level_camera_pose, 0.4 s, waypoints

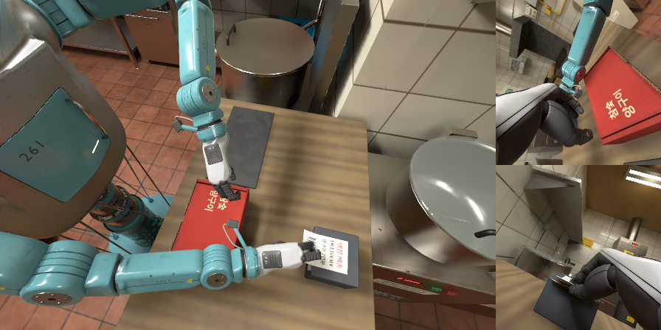R 141 563 108, 71 65 26, 70 -69 -17, 0, tips 15 41 124, 21 53 126, 4 57 125. L -41 500 245, 34 94 -1, -8 4 100, 34, tips 15 -22 124, 21 -71 125, 4 -71 125. Camera 649, 0 85 52, 100 1 0
R535641277571565526570431483000t500500500i500500500m500500500 L490625311534594499492504600034t500500500i500500500m500500500

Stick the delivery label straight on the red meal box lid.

R536636277571566526570431483000t502516493i499487493m500495498 L490625311534594499492504600033i500501500
